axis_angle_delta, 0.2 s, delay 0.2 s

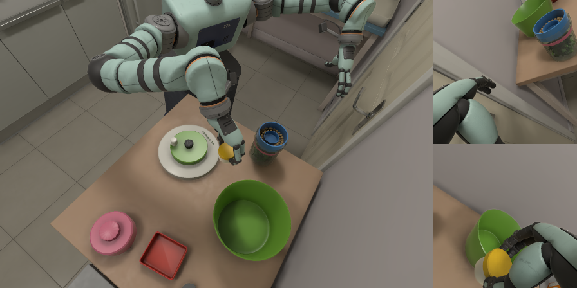R 622 -291 211, -1 0 -100, 100 4 -1, 38, tips 13 14 104, 18 65 105, 3 65 105. L 573 164 187, 0 0 -100, -86 51 0, 81, tips 13 31 89, 18 -110 90, 3 -110 91. Base. Camera 811 -493 687, -39 33 -86, 54 84 8

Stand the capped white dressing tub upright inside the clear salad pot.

right position: -0.2 7.8 0.0; rotation: 0.01 -0.01 1.00 9.5; gripper: 2.4; thumb: 0.1 2.0 -0.4; index: 0.0 -1.2 -0.2; middle: 0.1 -0.8 -0.2
left position: 0.0 0.0 0.0; rotation: -1.00 -0.09 0.02 0.1; thumb: 0.0 0.0 0.0; index: 0.0 0.0 0.0; middle: 0.0 0.0 0.0
base: 0.0 0.0 0.0
